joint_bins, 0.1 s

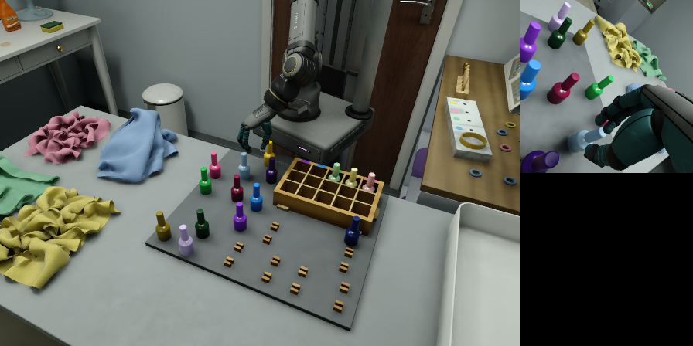R joints -46 -8 -13 138 -52 48 102, 371 90 898, 0 0 -100, 83 -56 0, 24, tips 13 21 104, 20 58 106, 6 57 105. Torso joints 472. Base. Camera 948 589 1439, -59 -50 -64, -65 76 1

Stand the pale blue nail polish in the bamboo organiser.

130 129 126 128 126 125 126 74 128 128 128 128 128 128 128 128 128 128 128 128 128
